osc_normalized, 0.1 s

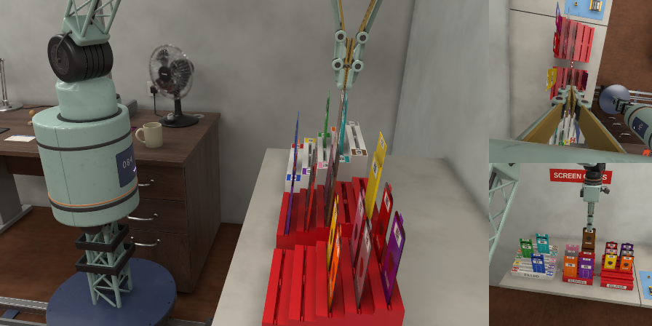R 787 -355 376, -4 0 -100, -100 0 4, 0. Base. Camera 731 -1137 535, -16 90 -40, 99 17 0

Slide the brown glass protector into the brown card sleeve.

[0.019, 0.000, -0.044, 0.000, 0.000, 0.000, 1.00, 0.000, 0.000, 0.000]
